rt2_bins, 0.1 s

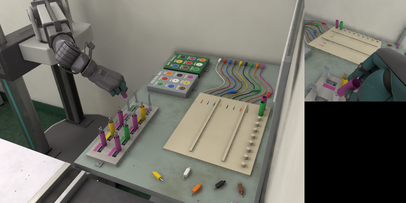R 604 -264 957, 1 43 -90, 100 0 1, 11, tips 16 33 122, 24 62 123, 6 57 123, -8 29 64, -17 31 57. Base. Camera 1148 -981 1517, -41 71 -57, 89 45 -7

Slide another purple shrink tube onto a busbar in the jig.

0 128 128 128 128 128 128 255 128 128 128 128 128 128 128 128 128 128 128 128 128 128 128 128 128 128
